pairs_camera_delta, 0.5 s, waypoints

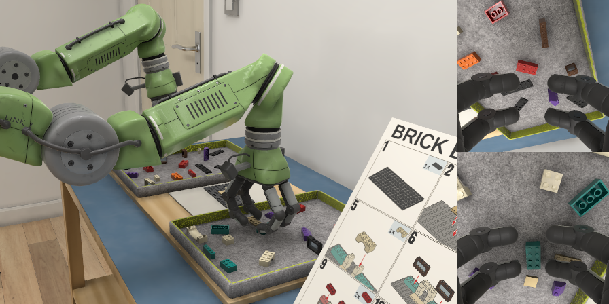R 54 130 882, -2 95 30, -72 -22 66, 24, tips 18 -20 130, 18 19 131, -18 19 131, -18 -19 131. L -129 -50 1205, 23 93 30, -3 -31 95, 24, tips 18 20 131, 18 -20 131, -18 -20 131, -18 20 131. Base. Camera 425, 1 -95 -31

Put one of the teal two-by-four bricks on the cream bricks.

R: position x=+0 y=+11 z=+4 rotation rx=+0.1 ry=+0.1 rz=-0.2 grip=-4 thumb thumb_x=+0 thumb_y=+4 thumb_z=+0 index index_x=+0 index_y=-3 index_z=+0 middle middle_x=+0 middle_y=-3 middle_z=+0 ring ring_x=+0 ring_y=+3 ring_z=+0 | L: position x=+0 y=+0 z=+0 grip=-1 thumb thumb_x=+0 thumb_y=+1 thumb_z=+0 index index_x=+0 index_y=+0 index_z=+0 middle middle_x=+0 middle_y=+0 middle_z=+0 ring ring_x=+0 ring_y=+0 ring_z=+0 | base forward=+0 left=+0 turn_left=+0.0
